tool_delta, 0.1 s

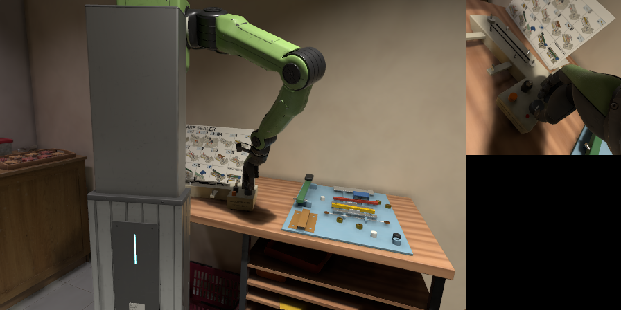R 73 323 1040, -1 100 -3, -16 3 99, 23, tips 15 28 125, 24 67 125, 6 66 125, -10 40 66. Base. Camera 1235, 1 20 98, 100 -4 0

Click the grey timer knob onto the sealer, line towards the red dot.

R500500500500500500490t500503500i500496500m500498500r500500500
